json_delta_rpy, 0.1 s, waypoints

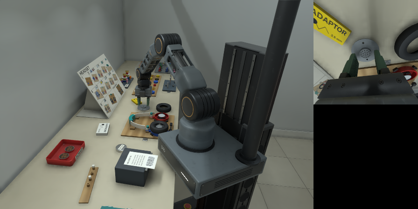R 74 -527 32, 0 1 -100, -85 52 1, 43. Base. Camera 531 601 621, -39 -81 -44, -91 42 3

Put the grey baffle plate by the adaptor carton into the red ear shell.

{"arm": {"position": {"x": -0.3, "y": -0.1, "z": -3.8}, "rotation": {"roll": -0.2, "pitch": -0.1, "yaw": -0.3}}, "base": {"forward": 0.2, "left": 0.0, "turn_left": -0.1}}
